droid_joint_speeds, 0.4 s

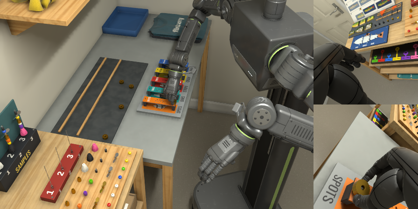R joints -4 74 -46 119 53 -24 -10, 308 -250 884, -1 -1 -100, 61 79 -1, 10, tips 11 23 104, 13 55 105, 6 36 58, -8 34 53, -17 33 47. L joints 116 104 -101 136 -109 77 -137, 382 389 1206, 0 0 -100, -99 -17 0, 81, tips 13 10 103, 18 -89 104, 3 -90 105, -11 -90 102, -24 -88 86. Torso joints 874. Base. Camera 668 915 1963, -17 -72 -67, -97 25 -2

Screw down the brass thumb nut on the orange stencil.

[-0.85, -1.08, 1.01, 0.31, -1.42, -1.06, 1.38, 1.00, 0.003, 0.005, -0.002, 0.002, 0.005, 0.000, 0.000, 0.000, -0.004, 0.000, 0.000, -0.005, -0.002, 0.000, -0.005, 0.00, 0.00, 0.00, -0.01, 0.00, 0.00, 0.00, 0.00, 0.000, 0.000, 0.000, 0.000, 0.000, 0.000, 0.000, 0.000, 0.000, 0.000, 0.000, 0.000, 0.000, 0.000, 0.000, -0.001, 0.000, 0.000, 0.000]
